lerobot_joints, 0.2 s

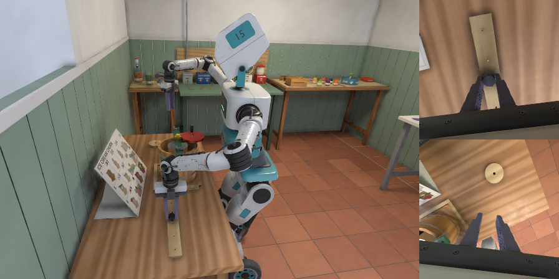R joints 134 52 -124 100 -64 90 70, 445 -295 307, 0 0 -100, -51 -86 0, 34. L joints 84 73 -107 105 82 -69 -50, 399 393 36, 0 1 -100, -100 -9 0, 28. Torso joints 320. Base. Camera 323 1286 823, -8 -90 -42, -100 7 4
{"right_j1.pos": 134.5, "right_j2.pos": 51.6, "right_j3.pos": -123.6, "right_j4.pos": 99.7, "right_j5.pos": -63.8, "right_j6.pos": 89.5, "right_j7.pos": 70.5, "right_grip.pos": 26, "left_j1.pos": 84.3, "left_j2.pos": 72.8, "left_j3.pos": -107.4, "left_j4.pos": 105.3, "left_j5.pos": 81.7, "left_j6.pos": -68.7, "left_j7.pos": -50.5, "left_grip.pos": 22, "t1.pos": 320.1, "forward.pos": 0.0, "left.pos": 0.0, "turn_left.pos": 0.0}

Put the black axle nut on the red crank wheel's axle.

{"right_j1.pos": 134.5, "right_j2.pos": 51.6, "right_j3.pos": -123.6, "right_j4.pos": 99.7, "right_j5.pos": -63.8, "right_j6.pos": 89.5, "right_j7.pos": 70.5, "right_grip.pos": 26, "left_j1.pos": 85.5, "left_j2.pos": 73.6, "left_j3.pos": -106.4, "left_j4.pos": 106.3, "left_j5.pos": 82.4, "left_j6.pos": -70.7, "left_j7.pos": -50.1, "left_grip.pos": 0, "t1.pos": 320.2, "forward.pos": 0.0, "left.pos": 0.0, "turn_left.pos": 0.0}
